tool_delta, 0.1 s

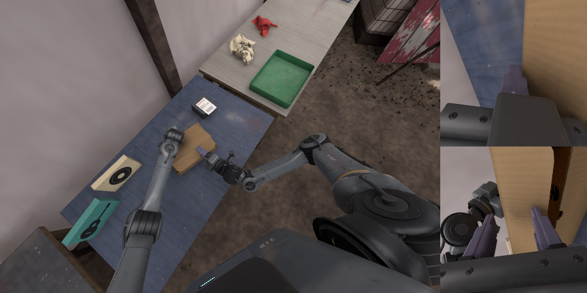R -97 710 230, -72 34 60, 26 94 -22, 52. L -256 789 371, -23 85 48, 38 53 -76, 0. Base. Camera 871, 0 94 35, 100 0 0

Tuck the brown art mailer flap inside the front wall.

R504504519490500499501 L500500500500500500500 B500500500
